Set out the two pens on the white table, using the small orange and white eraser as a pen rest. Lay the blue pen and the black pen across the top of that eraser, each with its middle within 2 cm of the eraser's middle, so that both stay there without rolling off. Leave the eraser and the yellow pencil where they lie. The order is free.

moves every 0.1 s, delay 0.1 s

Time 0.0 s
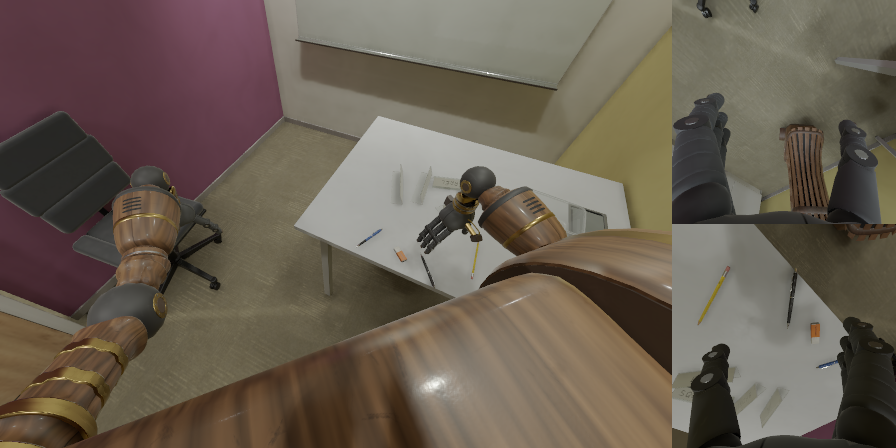C554 R584670363500600500406500466126t500425645i523574647m500574647r477574647e615611283 L390670363500600500594500534126t500576645i523426647m500426647r477426647e418606282

hold
Ri500503499r500503499
Ri500511495r500511495
Ri500517491r500517491
Ri500521487r500521487
Ri500517489r500517489
Ri500512492r500512492
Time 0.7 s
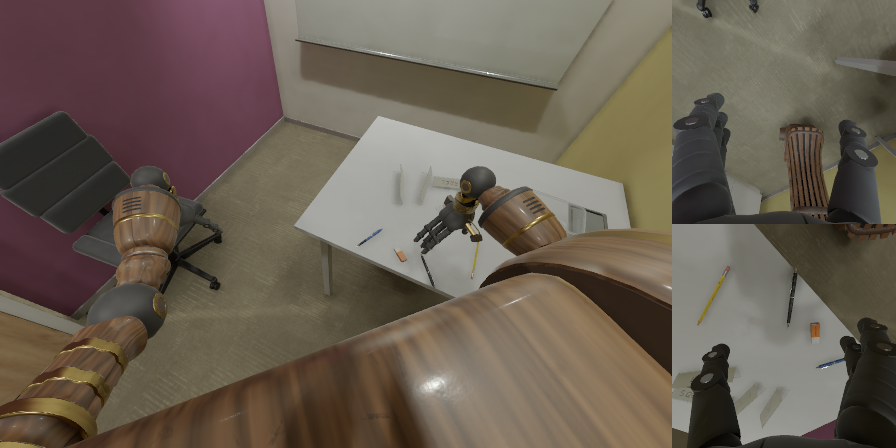C554 R584670363500600500406500466126t500425645i523589639m500574647r477589639e615611283 L390670363500600500594500534126t500576645i523426647m500426647r477426647e418606282

Ri500508494r500508494
hold
Rt500501500m500499500
R500499500t500509500m500491500
R500497500t500512500m500488500
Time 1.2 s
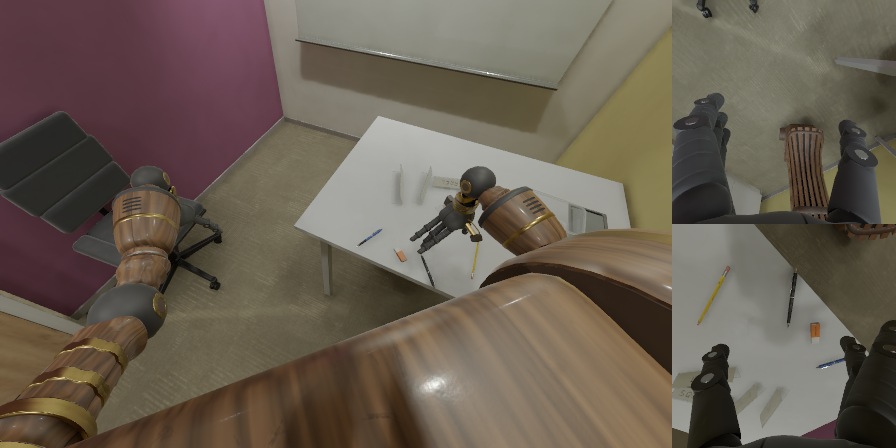C554 R584670363500600500406500466126t500425645i523602629m500573647r477602629e615611283 L390670363500600500594500534126t500576645i523426647m500426647r477426647e418606282

Rt500511500m500489500
Rt500509499m500490499
Rt500507499m500489499 L500499499
Rt500507500m500489500
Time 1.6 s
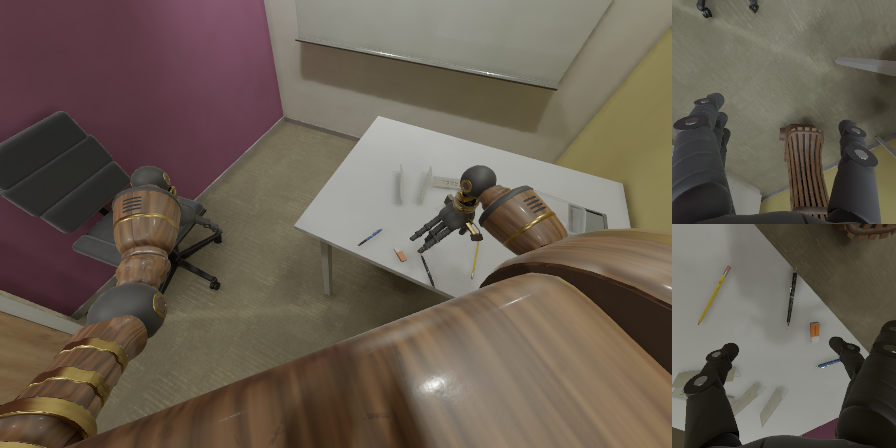C554 R584669363500600500406500466105t500437645i523603629m500560647r477603629e616610283 L390670363500600500594500534126t500576645i523426647m500426647r477426647e418605282

Rt500507500m500488500
Rt500507500m500487495
R499499499t500508500m500488491
R497500499500499502500t500508500m500487485
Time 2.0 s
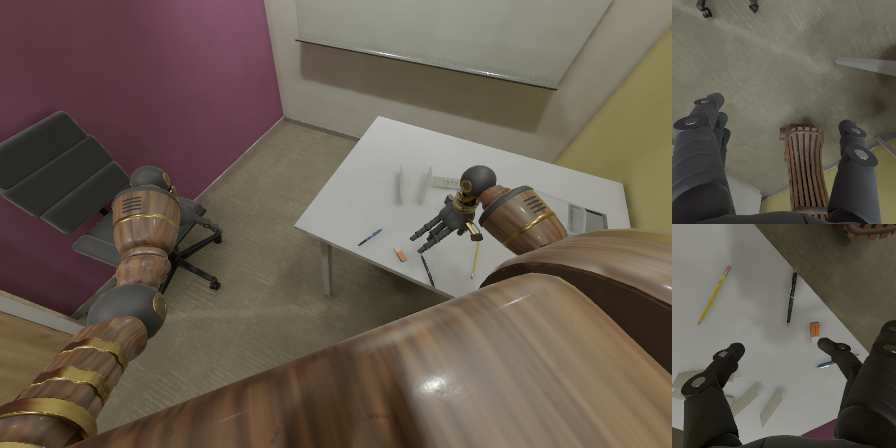C554 R584669363500600500406500466083t500444645i523603629m500545646r477603629e616610283 L390670363500600500594500534126t500576645i523426647m500426647r477426647e418606282

R494501499500499503500t500509498m500489488
R491501500501499504500t500509495m500490493
R487501500501498506500t500510492m500491498
R485502499501498508500t500510489m500494499
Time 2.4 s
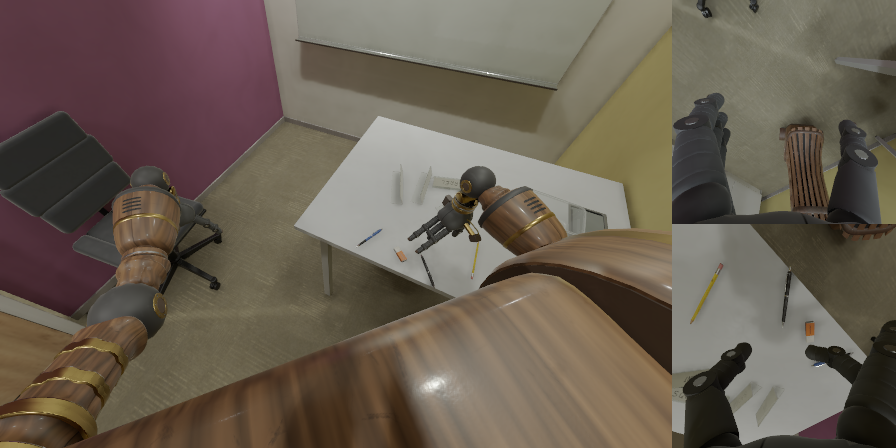C554 R581670363496600501406496465058t500454644i523603629m500529631r477603629e615611283 L389670363500600500594500534126t500576645i523426647m500426647r477426647e418606282

R482502499501498509500t500512488
R480501499501497510500t500510491
R477500499502497511500t500508495m500499500
R474499498502497513500t500506498
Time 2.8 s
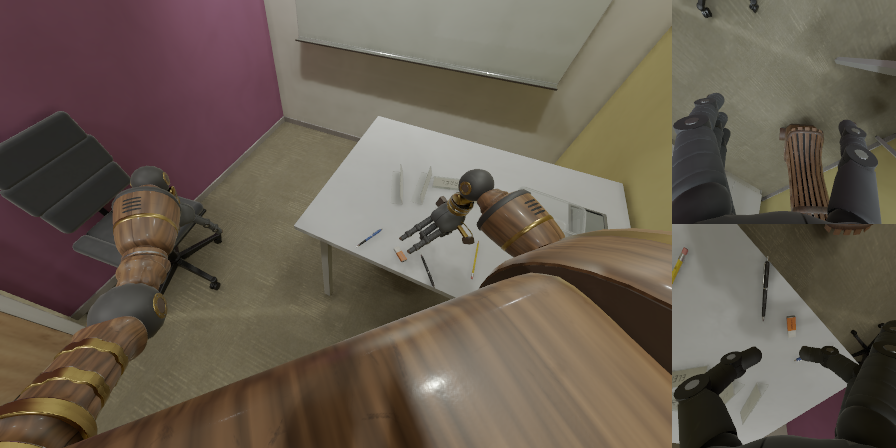C554 R573670362483598501409485461038t500468631i523603629m500524630r477603629e615612282 L389670363500600500594500534126t500576645i523426647m500426647r477426647e418606282

R472497498502497514500t500496503m500499500
R471496499503498515500t500504500
R469494499503499517500t500504500
R467491499503499518500
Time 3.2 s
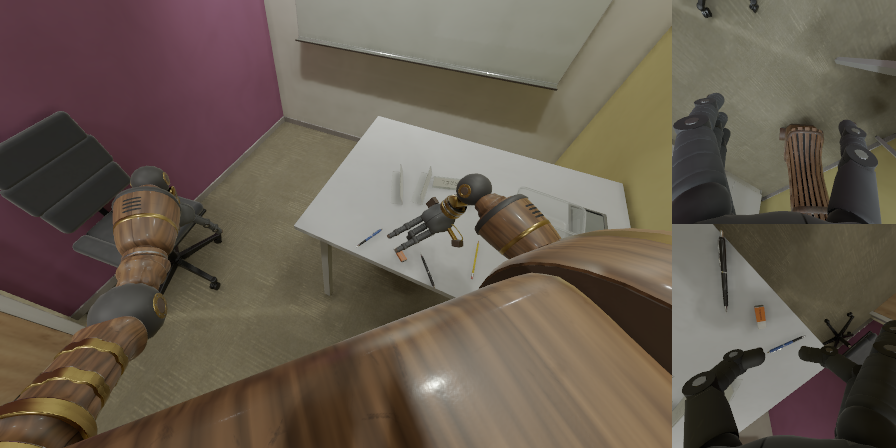C554 R560669362463593504416468457035t500470630i523603629m500523630r477603629e615613280 L389670363500600500594500534126t500576645i523426647m500426647r477426647e418606282

R467489500504499519500
R467486501504501520500
R468483502504502520500
R469480503504503520500
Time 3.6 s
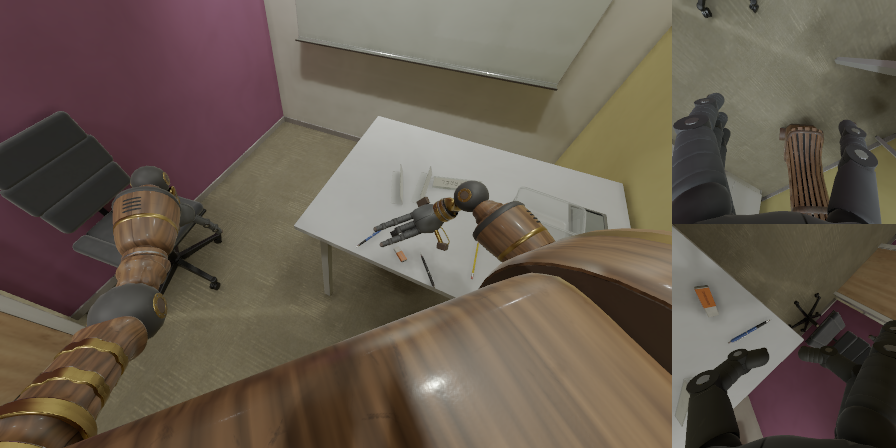C554 R545664362438578508428448454030t500475629i523603629m500523630r477603629e614614278 L389670363500600500594500534126t500576645i523426647m500426647r477426647e418606282

R472478504504504521500
R474476506504506522500
R478474508503508522500
R482472510503510522500
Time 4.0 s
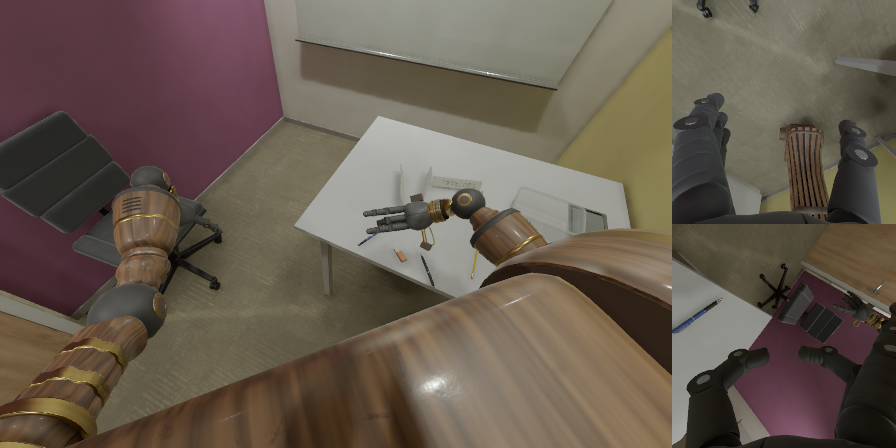C554 R532654364418554517445430455030t500475629i523603629m500523630r477603629e613616275 L390670363500600500594500534126t500576645i523426647m500426647r477426647e418606282

R486472513503511521500
R491473516503513521500
R497474518502515520500
R503476520500517519500
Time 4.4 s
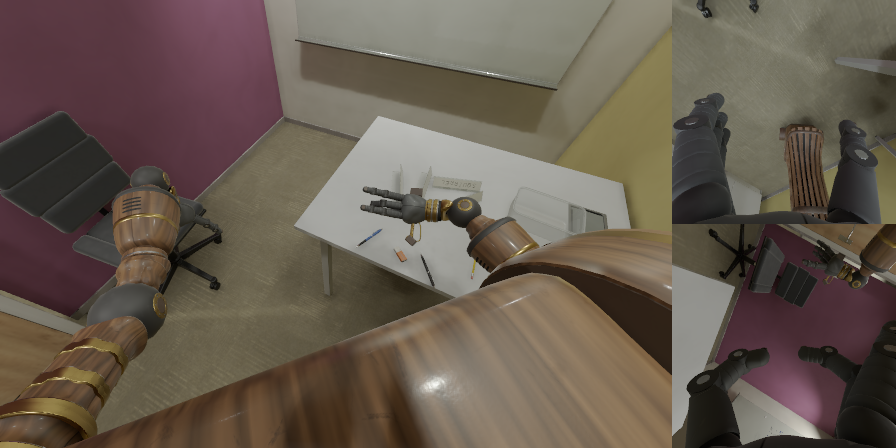C554 R525641370409525534462417460030t500475629i523603629m500523630r477603629e611618272 L389670363500600500594500534126t500576645i523426647m500426647r477426647e418606282

R509480523499519518500
R514485525498521517500
R519491525496522515500
R523498525494523513500
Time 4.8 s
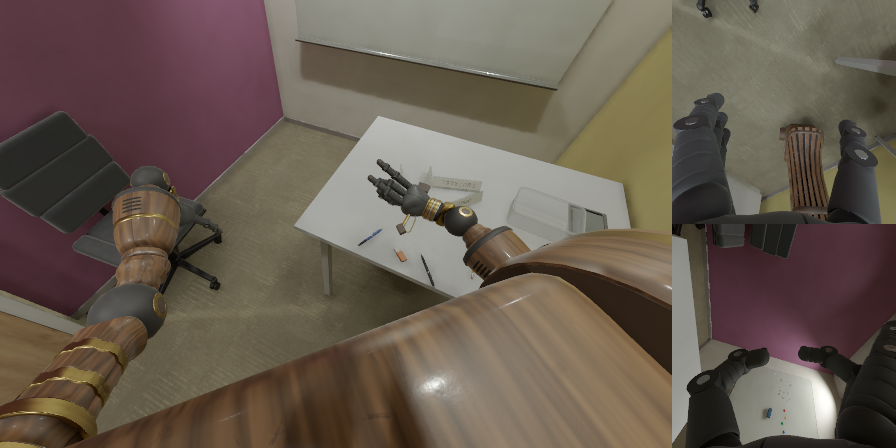C554 R529632381419502558477408470030t500475629i523603629m500523630r477603629e610620269 L389670363500600500594500534126t500576645i523426647m500426647r477426647e418606282

R526505524492524511500
R528513521490524509500
R528522517487523507500
R526530512484521505500
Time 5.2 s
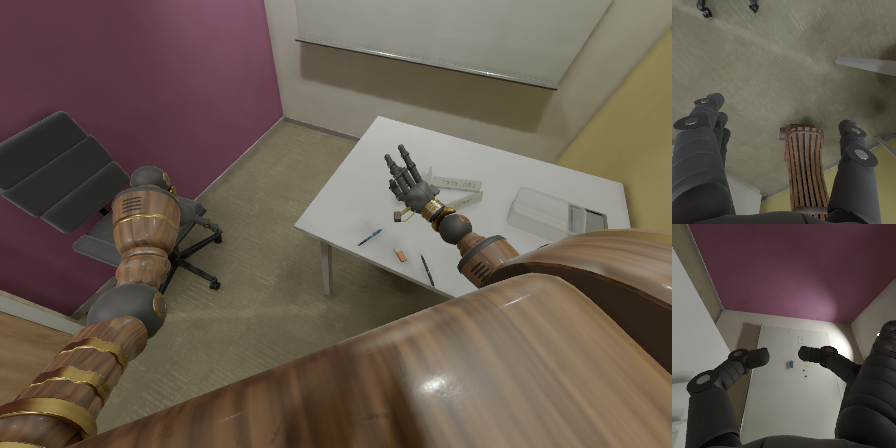C554 R541634392444499583486402489030t500475629i523603629m500523630r477603629e607623266 L389670363500600500594500534126t500576645i523426647m500426647r477426647e418606282

R523536507481519503500
R518540501480517501500
R513542496479514499500
R508542492478510498500
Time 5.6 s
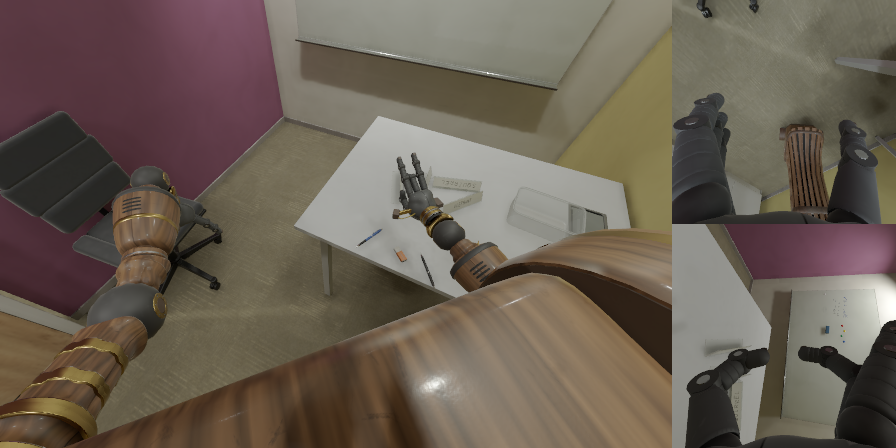C554 R553653396472525593492403524030t500475629i523603629m500523630r477603629e601627263 L389670363500600500594500534126t500576645i523426647m500426647r477426647e418606282

R503540489478507496500
R498536487479504494500
R495531487480501493500
R492526488482498492500
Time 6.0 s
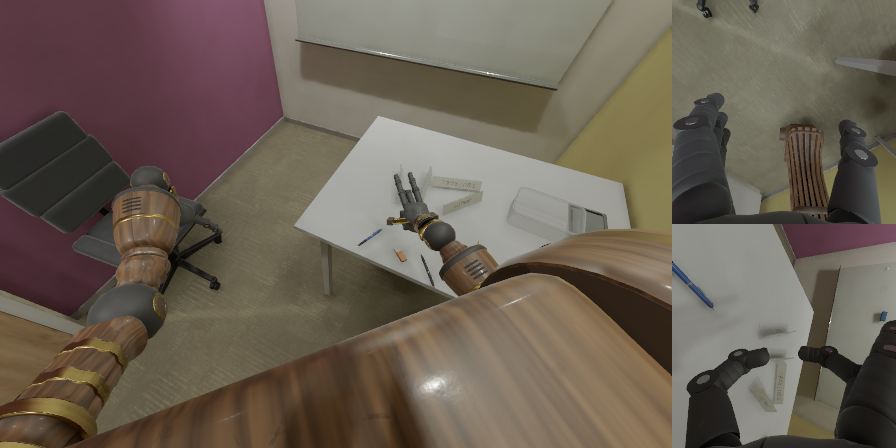C554 R554669391482552584490414551030t500475629i523603629m500523630r477603629e596630263 L389670363500600500594500534126t500576645i523426647m500426647r477426647e418606282

R490520489483495490500
R489515491484494490500
R488509494486493490500
R488505496487491489500
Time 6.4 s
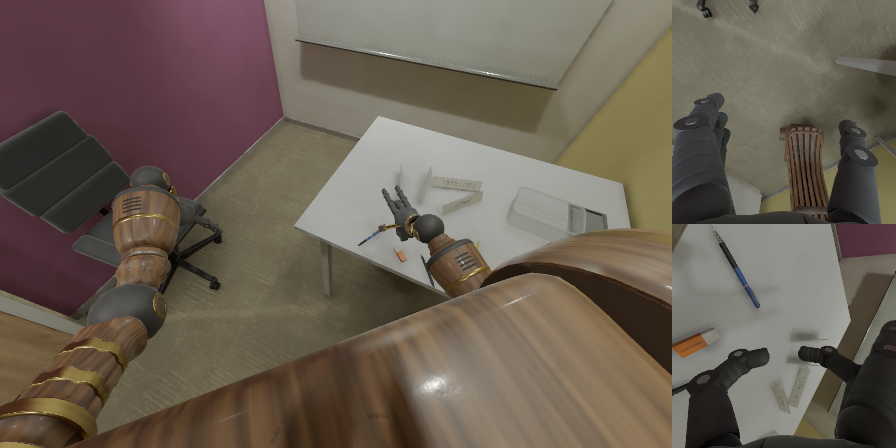C554 R550679386487574566475433570030t500475629i523603629m500523630r477603629e588633267 L389670363500600500594500534126t500576645i523426647m500426647r477426647e418606282

R489502498488491489500
R490499499489491489500
R491496500489492489500
R492494501489493490500
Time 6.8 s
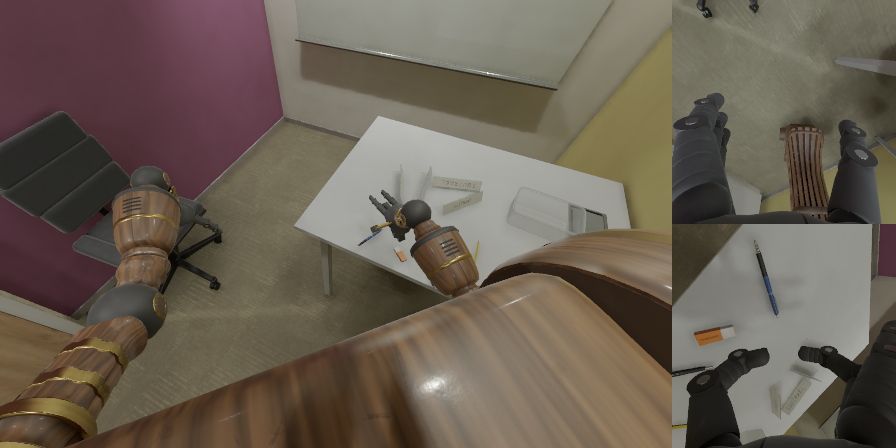C554 R545681385492586550455452575030t500475629i523603629m500523630r477603629e579635275 L390670363500600500594500534126t500576645i523426647m500426647r477426647e418606282

R492492502490494491500
R492491502491495492500
R494491503491496493500
R495490503491498493500
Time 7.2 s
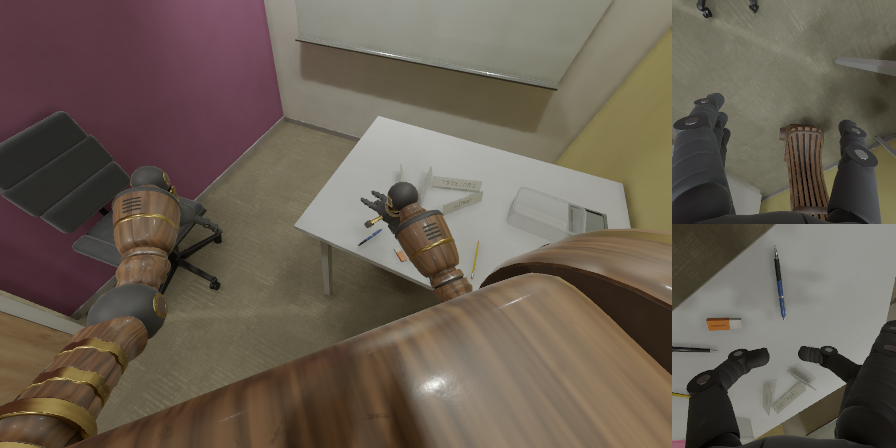C554 R541678385501593536442471576030t500475629i523603629m500523630r477603629e569635283 L390670363500600500594500534126t500576645i523426647m500426647r477426647e418606282

R495489502492500493500
R495489502493501494500
R496489502493501495500
R497490501494501496500
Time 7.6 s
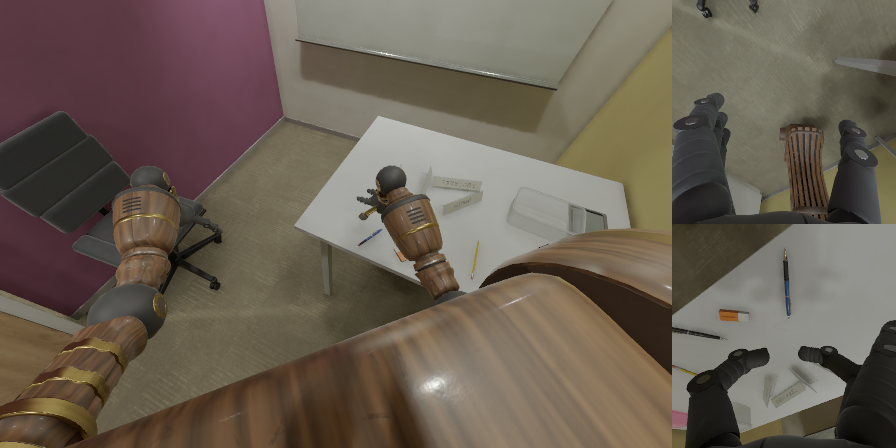C554 R539674386510596524439486578030t500475629i523603629m500523630r477603629e560633292 L390670363500600500594500534126t500576645i523426647m500426647r477426647e418606282

R497491501495502496500
R497492501496502496500
R498492501497502497500
R498493501497502498500
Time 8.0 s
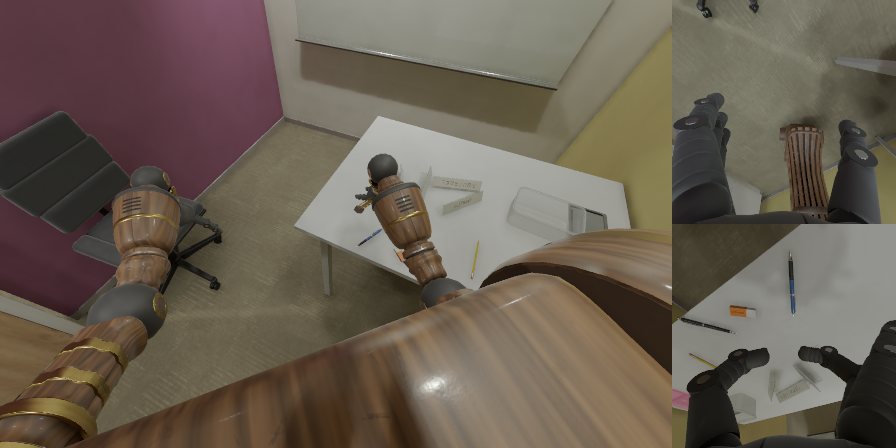C554 R538670386516597516441497580030t500475629i523603629m500523630r477603629e555631297 L389670363500600500594500534126t500576645i523426647m500426647r477426647e418606282

R498494500497502498500
R499495500
R499497499499501499500
hold
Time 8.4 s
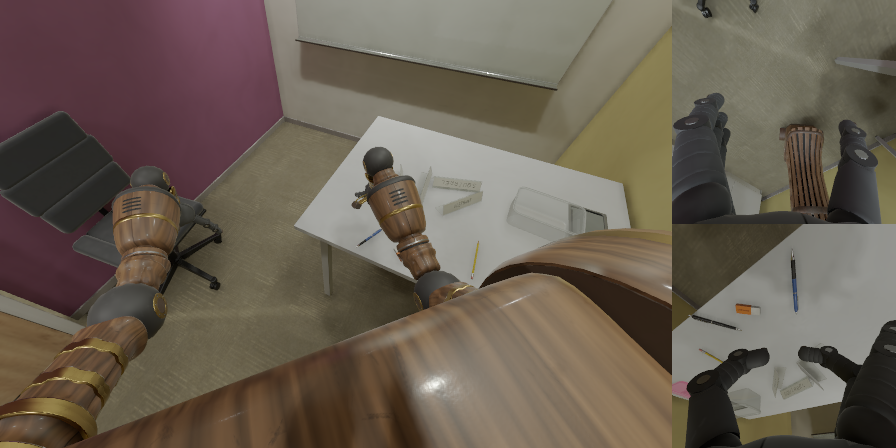C554 R538667386520597512443502582030t500475629i523603629m500523630r477603629e552629300 L390670363500600500594500534126t500576645i523426647m500426647r477426647e418606282

R500499500
hold
hold
R497509499500499501500
R494519498499498503500
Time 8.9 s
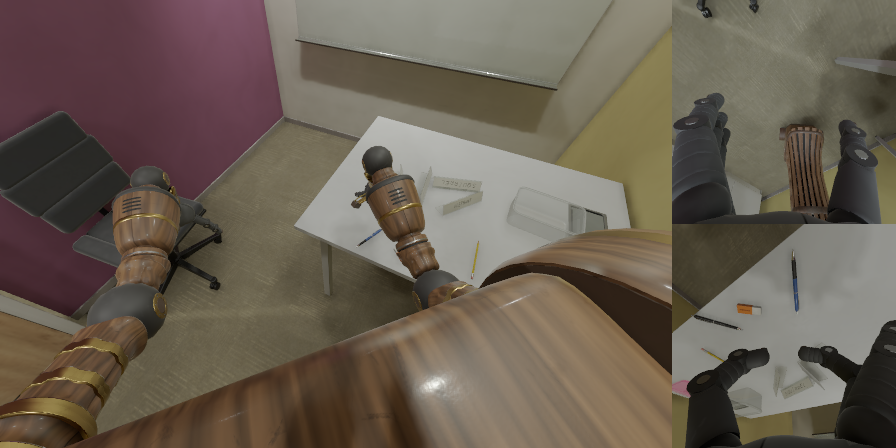C554 R537667386520597511443502582030t500475629i523603629m500523630r477603629e552629300 L390670363500600500594500534126t500576645i523426647m500426647r477426647e418606282

R490528496498498505500
R488535496498498507500
R488539496498498507500
R490538496498498506500
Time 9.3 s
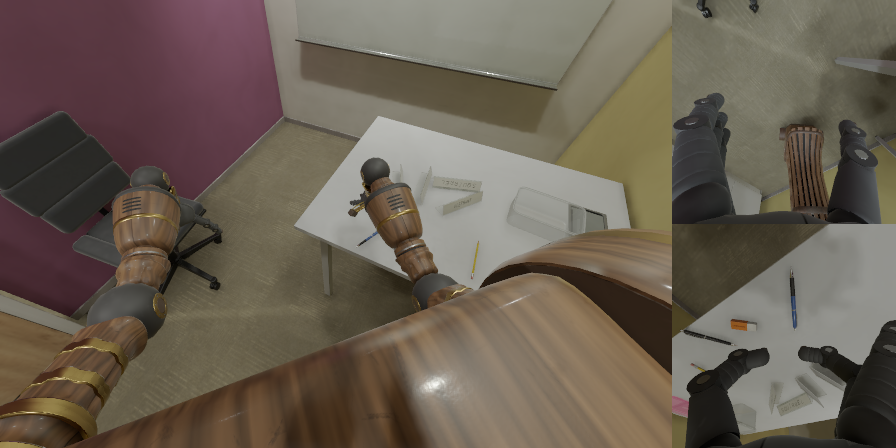C554 R533679385513599509441500581030t500475629i523603629m500523630r477603629e551630298 L390670363500600500594500534126t500576645i523426647m500426647r477426647e418606282

R492534497499498504500
R495529498500499503500
R497520499
R498513500
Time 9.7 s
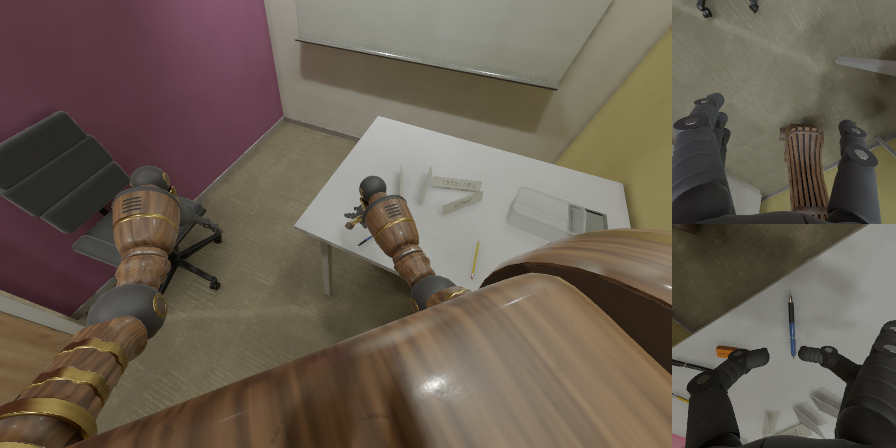C554 R530694384506600507439498579030t500475629i523603629m500523630r477603629e550630298 L390670363500600500594500534126t500576645i523426647m500426647r477426647e418606282

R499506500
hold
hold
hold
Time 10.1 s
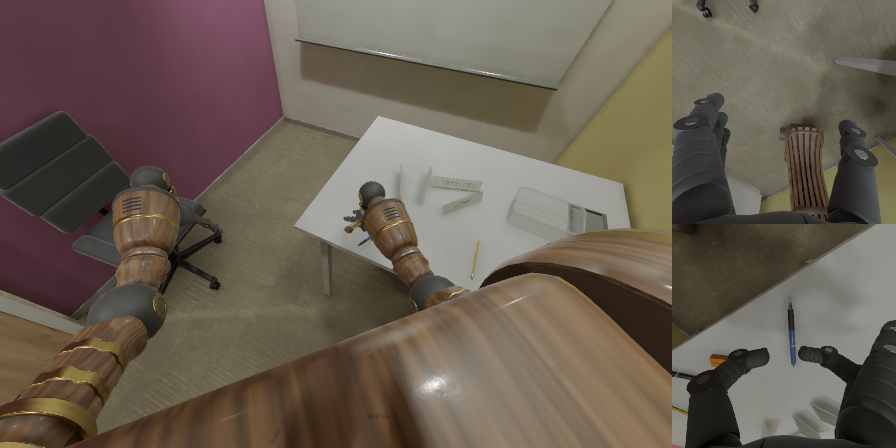C554 R529698384506600508439497579030t500475629i523603629m500523630r477603629e550630298 L390670363500600500594500534126t500576645i523426647m500426647r477426647e418606282

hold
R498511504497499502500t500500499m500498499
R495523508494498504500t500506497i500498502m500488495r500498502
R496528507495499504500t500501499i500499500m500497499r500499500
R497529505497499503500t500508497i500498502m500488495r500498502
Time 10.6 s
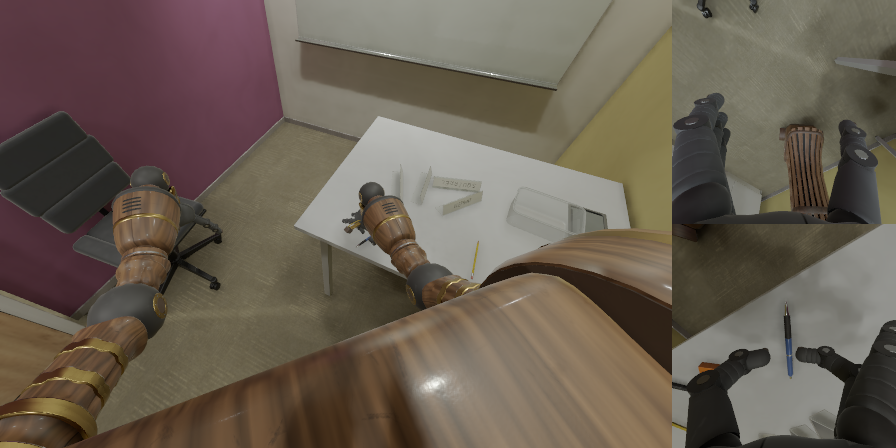C553 R528705386502600502438499578022t500477628i523602630m500517628r477602630e548627303 L389670363500600500594500534126t500576645i523426647m500426647r477426647e418606282

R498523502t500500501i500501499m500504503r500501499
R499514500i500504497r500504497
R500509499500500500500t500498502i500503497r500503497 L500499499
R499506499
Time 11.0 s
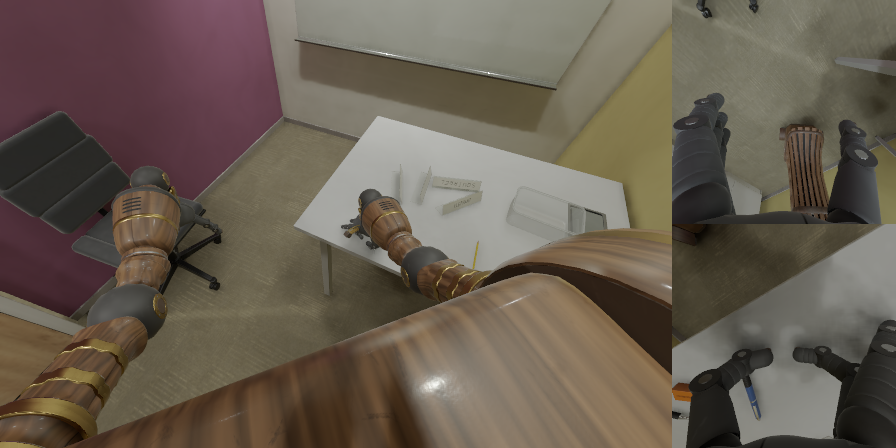C553 R527714387500600500437500578021t500479628i523601630m500518630r477601630e545622310 L389670363500600500594500534126t500576645i523426647m500426647r477426647e418606282

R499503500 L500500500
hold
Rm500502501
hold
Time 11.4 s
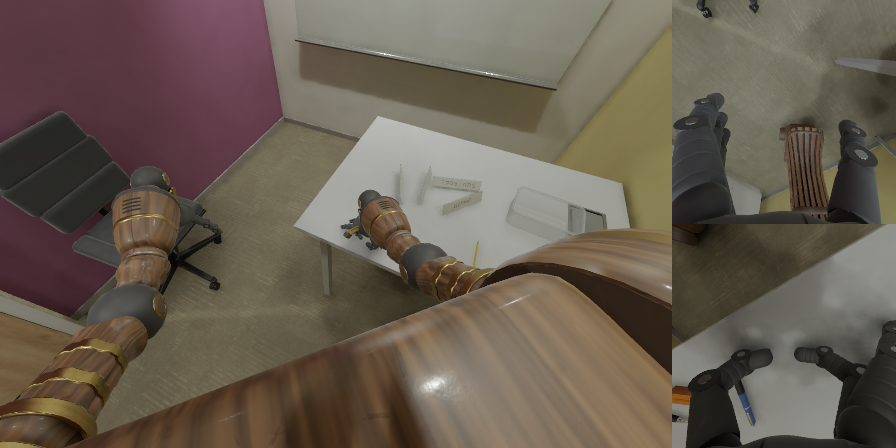C553 R527715387500600500437500578022t500479628i523603629m500518630r477603629e545621311 L389670363500600500594500534126t500576645i523426647m500426647r477426647e418606282

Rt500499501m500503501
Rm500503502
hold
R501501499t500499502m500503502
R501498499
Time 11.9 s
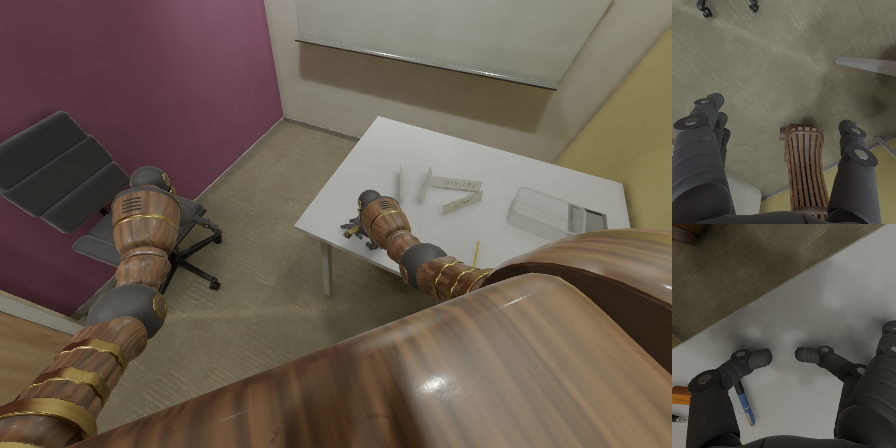C553 R527715387500600500437500578023t500478628i523603629m500519630r477603629e545621311 L389670363500600500594500534126t500576645i523426647m500426647r477426647e418606282

R501494500m500503502
R500489500
R501484499t500501499m500499499 L500499500
R504481498
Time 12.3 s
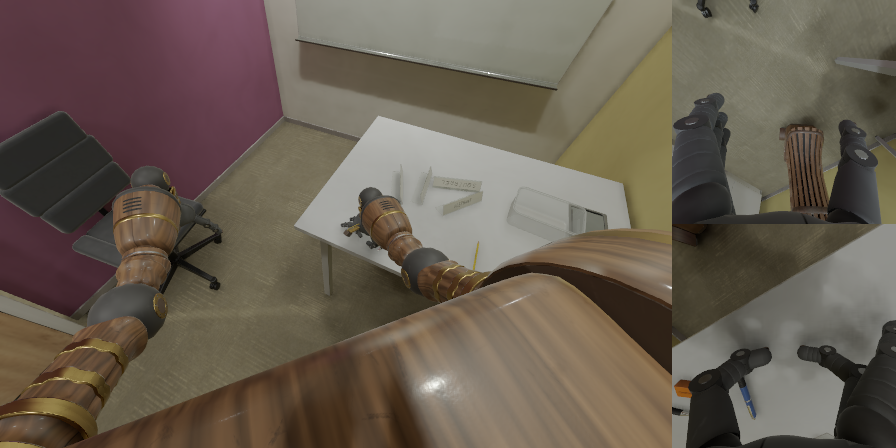C554 R527711387500600500437500578027t500477630i523603629m500522632r477603629e546622309 L390670363500600500594500534126t500576645i523426647m500426647r477426647e419606282

R510476499t500498499m500501499 L500499499
R518471497
R526473497
R533481498 L500499500
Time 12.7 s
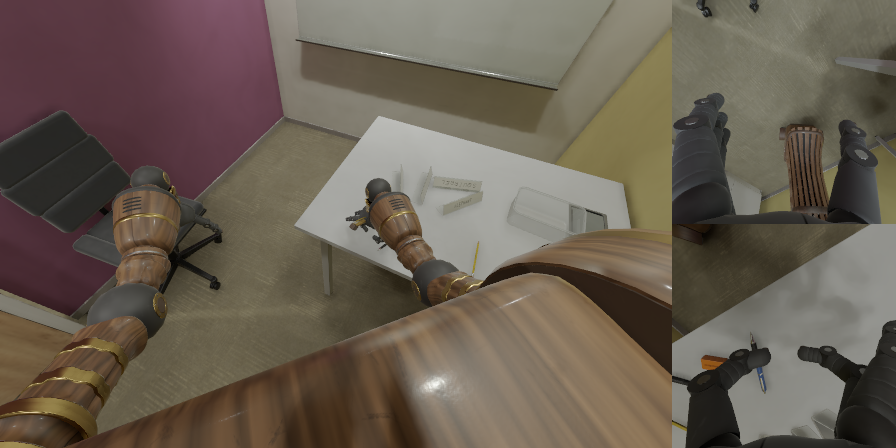C553 R533700386500600501437500578028t500476629i523603629m500522631r477603629e551626305 L390670363500600500594500534126t500576645i523426647m500426647r477426647e419606283

R535491499 L500501501
R532499499 L500501501
R524503499
R517504498500501500500
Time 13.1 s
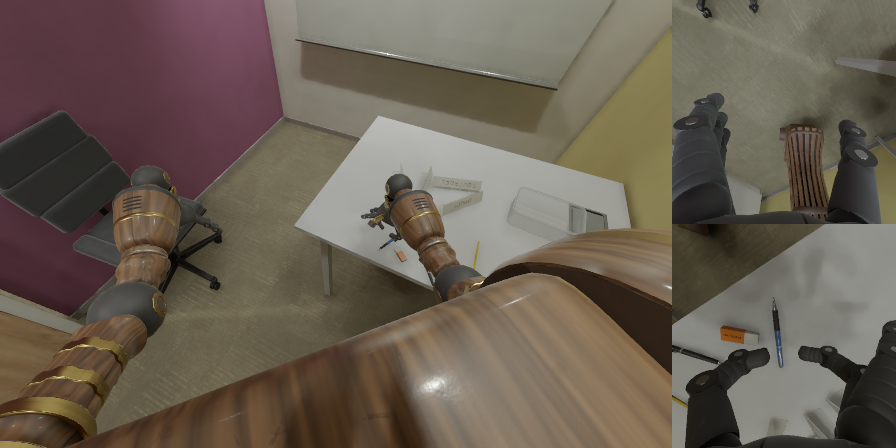C554 R547697385500600500437500578029t500476629i523603629m500523631r477603629e562627302 L390670363500600500594500534126t500576645i523426647m500426647r477426647e418605282

R509503498
hold
R500500500
hold
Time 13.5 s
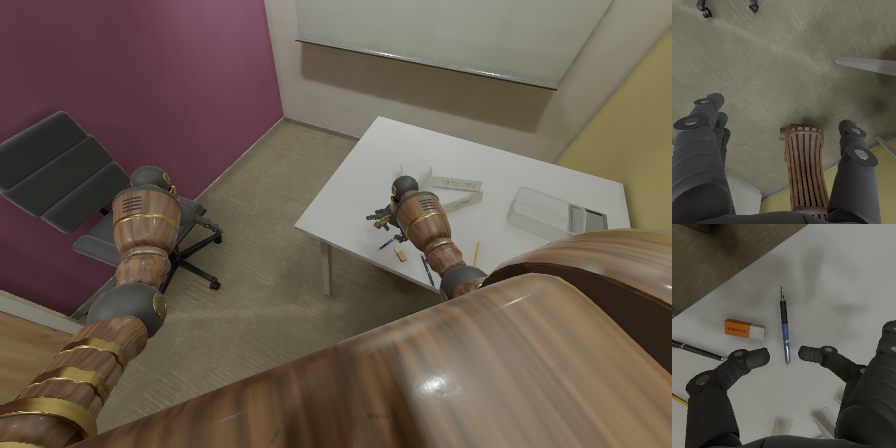C553 R550698385500600500438500578029t500476629i523603629m500523631r477603629e566627302 L390670363500600500594500534126t500576645i523426647m500426647r477426647e418606282

hold
R505506504t500502499m500497499
R510512509500499500500t500507497i500496504m500490495r500496504
R513516512t500503499i500499501m500496498r500499501
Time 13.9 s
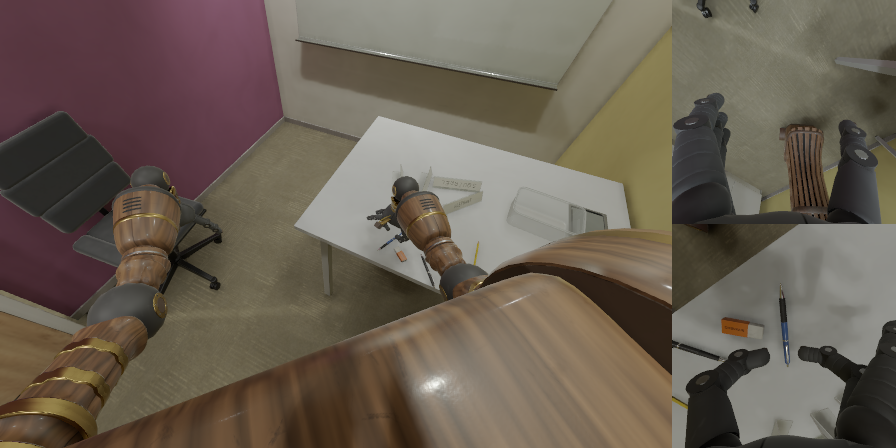C553 R552700387500600500438500578027t500476629i523603629m500521630r477603629e565627303 L390670363500600500594500534126t500576645i523426647m500426647r477426647e419606282

R514519512t500508497i500495504m500490495r500495504
R511521509t500499502i500501499m500504503r500501499
R507521506i500504496m500504503r500504496
R503518502t500497502i500507494r500507494
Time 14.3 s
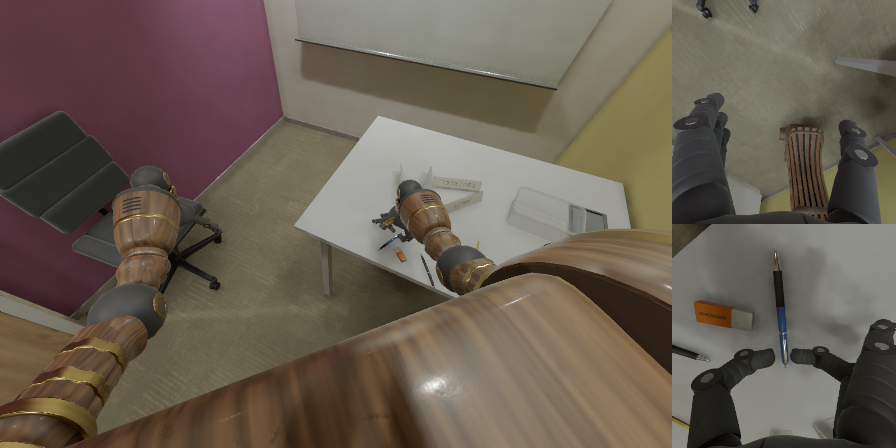C554 R557709391500600499437500578017t500481628i523598634m500516628r477598634e564621310 L390670363500600500594500534126t500576645i523426647m500426647r477426647e418606282

R500513500i500504496r500504496 L500499499
R499509500i500504497r500504497
R499506500i500501499r500501499 L499500500
hold
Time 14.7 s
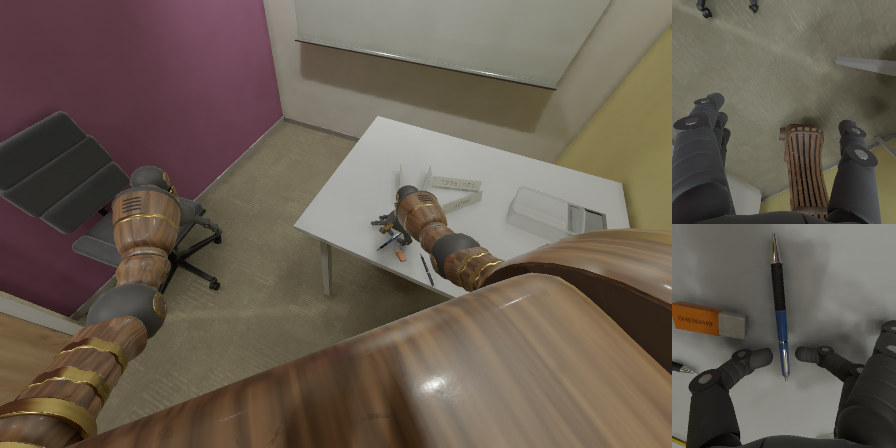C553 R557714392500600500437500578023t500479629i523603629m500519630r477603629e561618315 L389670363500600500594500534126t500576645i523426647m500426647r477426647e418606282

Rm500501501
Rt500499501i500501499r500501499 L501499500
hold
Rt500504501m500497501
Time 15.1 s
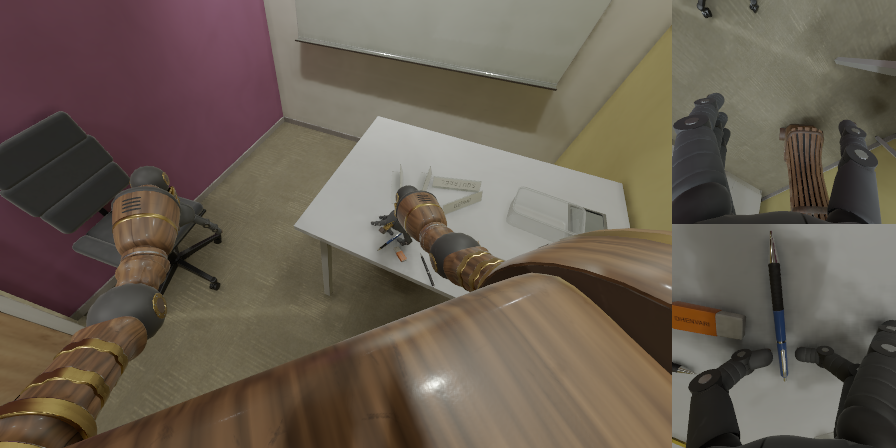C553 R557715392500600500437500578022t500479628i523602630m500519630r477601630e560617316 L389670363500600500594500534126t500576645i523426647m500426647r477426647e418606282

R501502499m500496501 L501500501
Rt500504501m500496501
Rt500504500m500495500
Rm500495500
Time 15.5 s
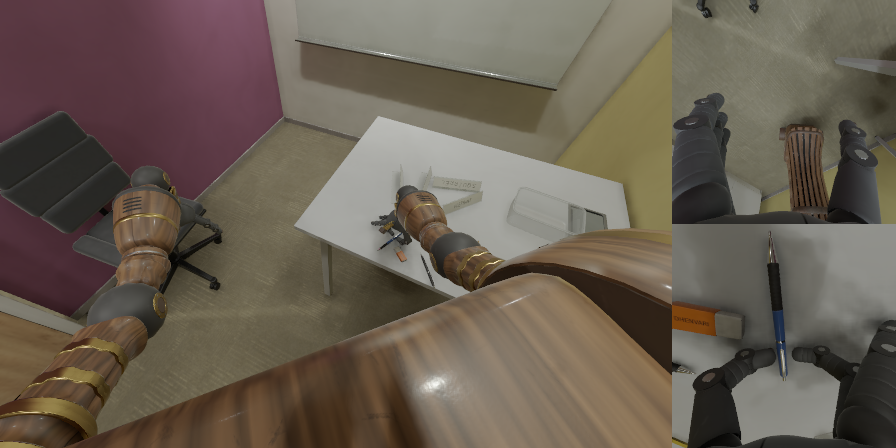C553 R557715392500600500437500578015t500483629i523601630m500515630r477601630e561617316 L390670363500600500594500534126t500576645i523426647m500426647r477426647e419606283

Rt500503500 L500500500
Rt500503501m500496501
Rt500503501m500496501
R501502498t500500501m500496501
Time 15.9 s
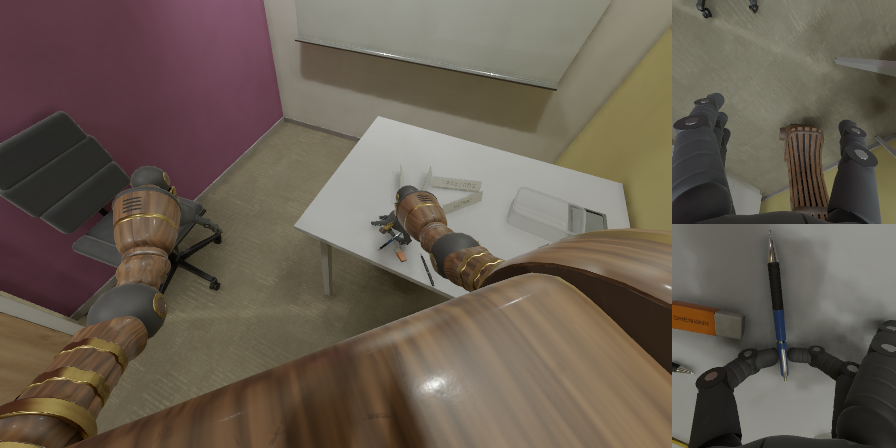C553 R557715392500600500437500578007t500486628i523601630m500510630r477601630e561617316 L390670363500600500594500534126t500576645i523426647m500426647r477426647e419606282

Rt500500499i500501499m500499499r500501499
R500503497t500501498i500498501m500496497r500498501
R501503498t500502498i500494505r500494505
R501502499t500503499i500492506m500495498r500492506
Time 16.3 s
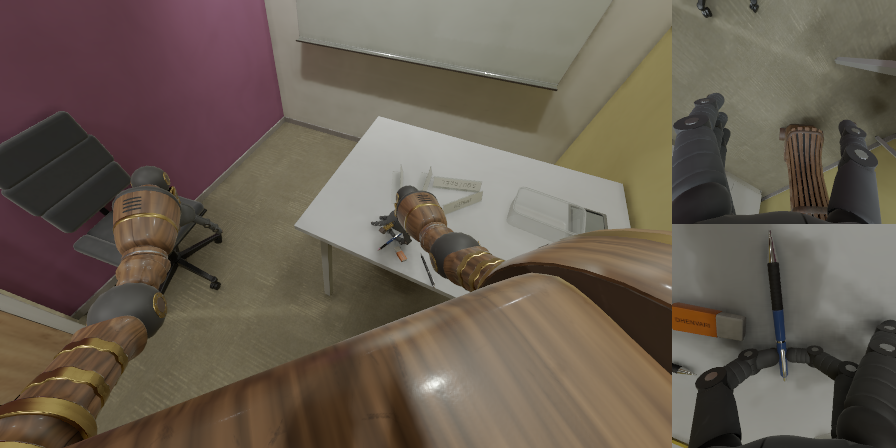C553 R557715392500600501437499578006t500486628i523600631m500509629r477600632e560617316 L390670363500600500594500534126t500576645i523426647m500426647r477426647e418606283

R502501498i500492506r500492506 L500500500
R503501497i500492506r500493506
R503499496t500504499m500495498r500494504
R503496496
